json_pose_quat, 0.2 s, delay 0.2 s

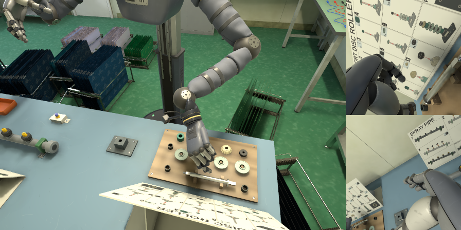R 510 -100 436, -1 90 -44, 93 -15 -33, 96, tips 15 -12 123, 21 106 124, 4 106 125, -13 107 122, -28 104 102. L 510 529 102, -3 67 -74, -96 -24 -17, 26, tips 15 -18 124, 15 -75 125, 6 -43 74, -10 -40 66, -21 -39 60. Base. Camera 840 617 676, -57 -38 -73, -51 86 -4
{"right": {"position": [0.510, -0.100, 0.436], "rotation": [0.440, -0.697, -0.482, -0.297], "gripper": 0.096, "thumb": [0.015, -0.012, 0.123], "index": [0.021, 0.106, 0.124], "middle": [0.004, 0.106, 0.125], "ring": [-0.013, 0.107, 0.122], "little": [-0.028, 0.104, 0.102]}, "left": {"position": [0.510, 0.529, 0.102], "rotation": [0.279, -0.754, 0.550, 0.225], "gripper": 0.026, "thumb": [0.015, -0.018, 0.124], "index": [0.015, -0.075, 0.125], "middle": [0.006, -0.043, 0.074], "ring": [-0.010, -0.040, 0.066], "little": [-0.021, -0.039, 0.060]}, "base": [0.000, 0.000, 0.000]}

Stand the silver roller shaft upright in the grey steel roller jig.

{"left": {"position": [0.517, 0.535, 0.065], "rotation": [0.278, -0.755, 0.550, 0.225], "gripper": 0.018, "thumb": [0.015, -0.023, 0.124], "index": [0.015, -0.070, 0.125], "middle": [0.006, -0.043, 0.075]}}
